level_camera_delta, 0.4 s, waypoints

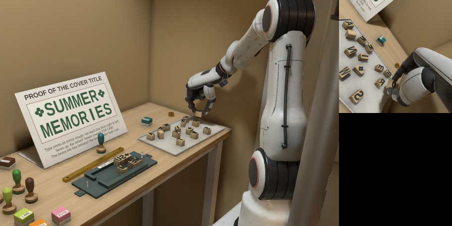R 142 503 1303, 6 97 24, -89 -5 45, 9, tips 21 45 176, 22 88 177, 10 64 89, -15 60 80, -31 60 72. Base. Camera 571, 2 37 93, 100 -5 0

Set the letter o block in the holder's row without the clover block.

R457495435500503500491t500508498i501493498m500500500r500501500l501500500 B500500500
